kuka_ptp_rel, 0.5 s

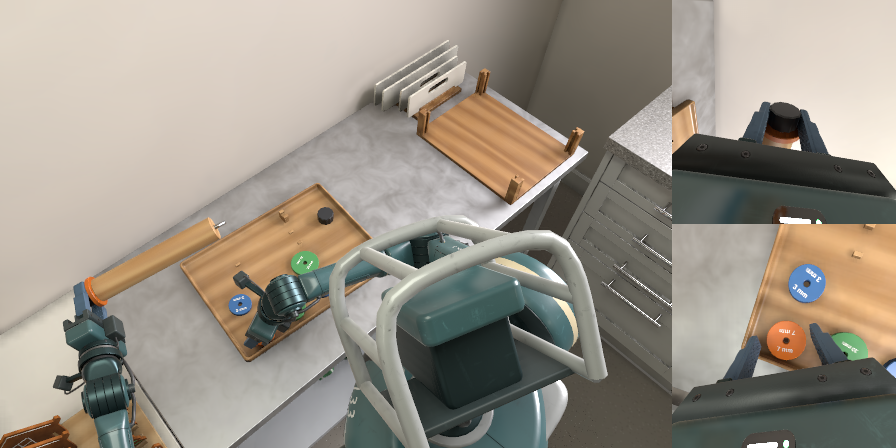R joints 48 22 -70 103 -145 83 48, 465 -19 36, 37 15 -92, 37 -93 0, 69. L joints 31 35 -28 96 -146 22 -66, 652 192 228, 91 -40 -8, 16 18 97, 39. Torso joints 457. Base. Camera -37 241 1148, 41 -41 -81, -73 -68 -2

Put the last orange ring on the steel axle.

R: PTP_REL {A1 -0.84, A2 -0.24, A3 -0.69, A4 -1.52, A5 -0.90, A6 -1.60, A7 -0.22}
R: GRIP(46.3)
L: PTP_REL {A1 0.03, A2 0.01, A3 -0.03, A4 -0.05, A5 0.03, A6 -0.03, A7 -0.01}
L: GRIP(27.4)
